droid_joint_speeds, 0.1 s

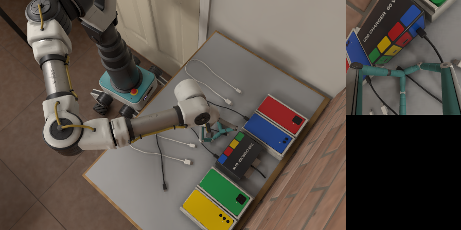R joints 95 48 -96 97 -112 62 45, 678 -160 -15, 46 9 -89, -87 -16 -46, 0, tips 0 -3 164, 8 2 166, -8 2 166. Torso joints 262. Camera 718 -478 955, -24 28 -93, 85 52 -6

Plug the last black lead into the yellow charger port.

[0.08, 0.00, 0.05, -0.03, 0.13, 0.14, -0.01, 1.00, 0.000, 0.000, 0.000, 0.000, 0.000, 0.000, 0.000, 0.000, 0.000, 0.001]
